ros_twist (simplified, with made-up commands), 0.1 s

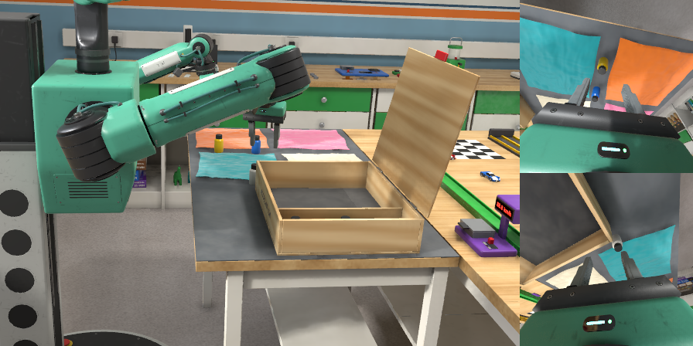R 484 209 140, 7 20 -98, -94 34 0, 55. L 369 576 145, 21 -1 -98, 2 100 -1, 61. Base. Camera 211 -1446 628, 15 93 -33, 99 -14 5

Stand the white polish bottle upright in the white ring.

right_twist: {linear: {x: -0.034, y: 0.104, z: -0.059}, angular: {x: 0.00, y: 0.00, z: 0.00}}
right_gripper: {position: 0.055}
left_twist: {linear: {x: 0.000, y: 0.000, z: 0.000}, angular: {x: 0.00, y: 0.00, z: 0.00}}
left_gripper: {position: 0.061}
cmd_vel: {linear: {x: 0.000, y: 0.000}, angular: {z: 0.00}}
